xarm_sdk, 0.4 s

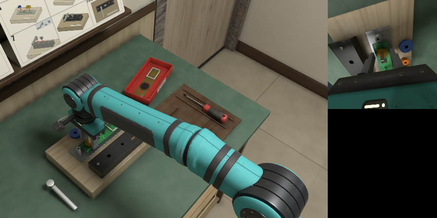R 818 74 79, 0 0 -100, 100 7 0, 43. Base. Camera 250 427 992, 41 -52 -75, -72 -69 8
arm.set_servo_cartesian([817.6, 73.8, 79.2, 179.9, 0.0, 94.2])
arm.set_gripper_position(330)
base.move(0.0, 0.0, 0.0)

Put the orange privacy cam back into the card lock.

arm.set_servo_cartesian([833.3, 62.9, 135.3, 179.9, 0.0, 94.2])
arm.set_gripper_position(276)
